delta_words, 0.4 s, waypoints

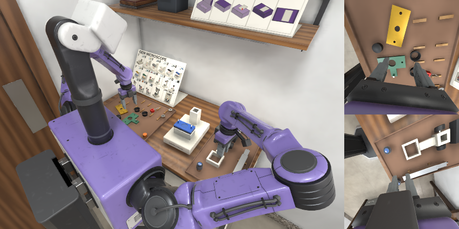R 209 641 525, 0 100 0, 72 0 70, 22. L -267 726 967, 1 100 0, 78 0 62, 66. Base. Camera 812, 0 64 77, 100 0 0

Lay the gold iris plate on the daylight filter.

R right 0 tipaway 0 L left 75 down 21 away 49 cw 4 B500500500
